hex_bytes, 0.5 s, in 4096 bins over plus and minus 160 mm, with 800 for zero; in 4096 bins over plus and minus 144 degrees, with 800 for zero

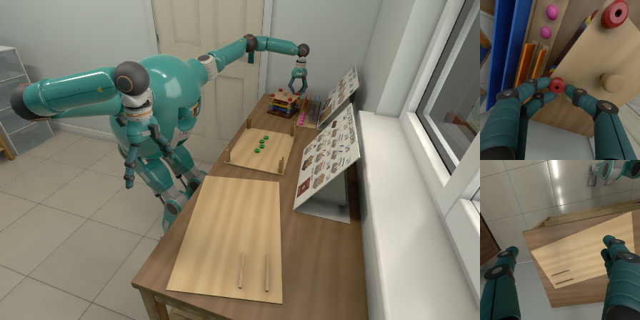R -228 415 557, 0 100 0, 44 0 90, 126, tips 0 -75 146, 12 74 147, -12 74 147. L 355 545 1515, 0 100 0, -100 0 -4, 16, tips 0 16 145, 12 -22 147, -12 -13 145. Base. Camera 666, 2 57 82, 100 -3 0

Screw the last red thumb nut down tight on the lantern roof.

80080080080080080000080080080080080080080080080082A7ED7EE8037FF7F9C238008377FF8008147FF8007B280C800800800
